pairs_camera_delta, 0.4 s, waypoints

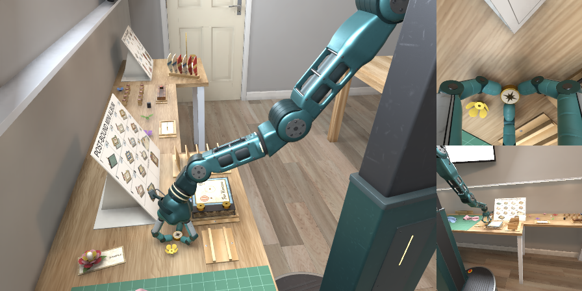R -119 271 942, -2 86 52, 92 -19 35, 30, tips 0 -23 136, 20 12 136, -20 12 136. Base. Camera 709, 1 -86 -52

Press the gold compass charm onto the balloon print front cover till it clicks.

position x=+2 y=+2 z=+1 rotation rx=+0.0 ry=+0.1 rz=-0.3 grip=-20 thumb thumb_x=+0 thumb_y=+8 thumb_z=-5 index index_x=-13 index_y=-8 index_z=-8 middle middle_x=+13 middle_y=-8 middle_z=-8 | base forward=+0 left=+0 turn_left=+0.0
